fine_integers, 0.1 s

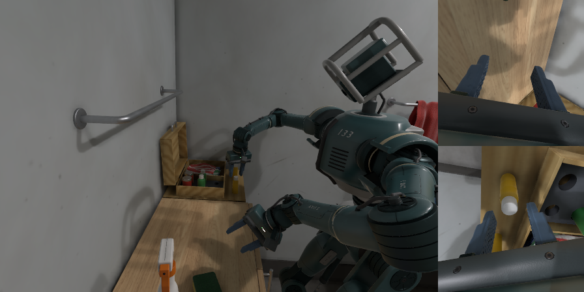R 399 -339 97, 7 -19 -98, 94 35 0, 43. L 432 152 101, 66 -30 -69, 63 -29 72, 58. Base. Camera 513 781 585, -2 -95 -30, -100 1 3
39886,-33919,9672,16968,24349,-1747,4280,43170,15235,10052,20240,12997,5613,5838,0,0,0

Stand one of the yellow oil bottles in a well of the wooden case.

39871,-33933,8341,16889,24406,-1732,4280,43158,15236,10077,20240,12997,5613,5838,-19,-8,0
